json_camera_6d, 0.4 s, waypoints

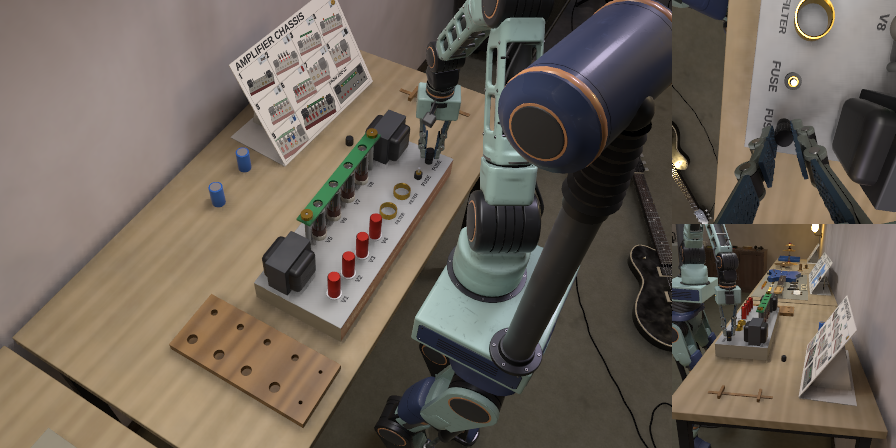R 232 -183 1547, 1 62 79, -99 -8 7, 20. Base. Camera 2040, 0 -62 -79
{"arm": {"position": [0.232, -0.183, 1.547], "rotation": [-0.102, 0.784, -0.612, -0.995, -0.078, 0.067], "gripper": 0.020}, "base": [0.000, 0.000, 0.000]}

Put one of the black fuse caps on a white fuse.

{"arm": {"position": [0.233, -0.181, 1.550], "rotation": [-0.633, 0.611, -0.475, -0.774, -0.498, 0.392], "gripper": 0.010}, "base": [0.000, 0.000, 0.000]}
